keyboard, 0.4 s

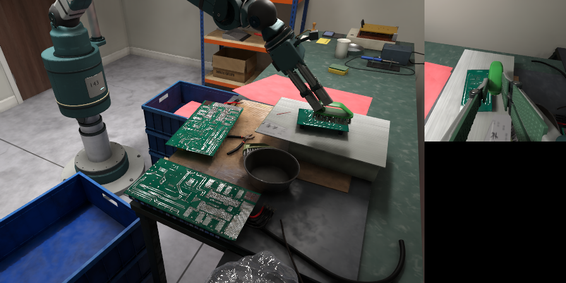R 331 427 825, 63 74 -24, -34 -1 -94, 34. Camera 1412, 0 58 81, 100 0 0

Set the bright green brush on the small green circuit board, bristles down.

> d1 f17 w57 q1 x20
